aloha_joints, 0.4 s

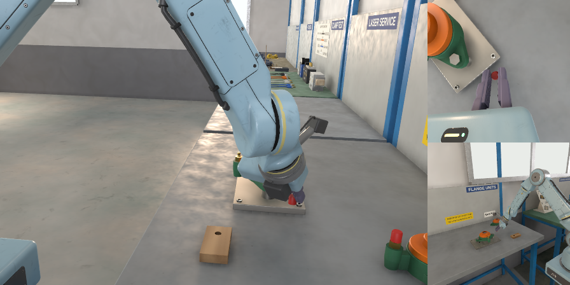R joints 86 37 9 111 74 29 48, 258 -532 51, 56 -33 -76, -49 -87 1, 13. Torso joints 514. Camera -343 -457 313, 95 11 -28, 12 -99 2
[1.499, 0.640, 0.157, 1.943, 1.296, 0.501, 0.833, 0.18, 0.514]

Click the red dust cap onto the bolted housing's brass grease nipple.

[1.375, 0.519, 0.195, 2.018, 1.256, 0.446, 0.987, 0.00, 0.515]
